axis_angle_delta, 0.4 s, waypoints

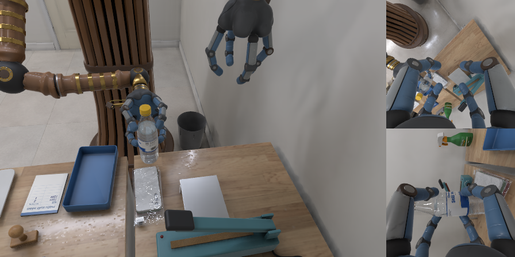R 641 129 166, 100 7 -7, -10 70 -71, 80, tips 0 -52 178, 50 -2 179, 0 47 178, -48 0 178. L 629 380 374, -1 0 -100, -1 100 0, 69, tips 0 44 178, 44 -1 179, -1 -44 178, -45 0 179. Camera 1165 141 703, -69 17 -70, 18 98 6

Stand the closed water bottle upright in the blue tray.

right position: 2.3 -16.2 -0.4; rotation: 0.01 -0.13 -0.99 2.8; gripper: 6.5; thumb: -0.1 1.4 -0.5; index: -2.3 1.2 -0.8; middle: 1.2 -2.1 -0.8; ring: 2.4 -1.2 -1.0
left position: 0.0 -0.1 0.0; rotation: 0.83 -0.54 -0.16 0.1; gripper: 6.9; thumb: 0.0 0.0 0.0; index: 0.0 0.0 0.0; middle: 0.0 0.0 0.0; ring: 0.0 0.0 0.0
